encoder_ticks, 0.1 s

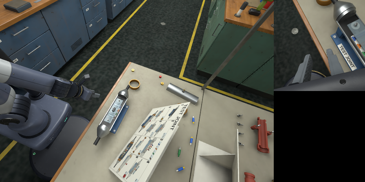R joints -34 7 128 53 21 92, 307 244 134, 26 52 -81, 95 -27 13, 32. Torso joints 455. Base. Camera 621 -73 785, -13 55 -83, 94 34 8
1656,2124,3508,2647,2286,3094,32,455,0,0,2048

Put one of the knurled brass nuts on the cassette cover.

1655,2125,3508,2646,2285,3096,32,455,-3,30,2037
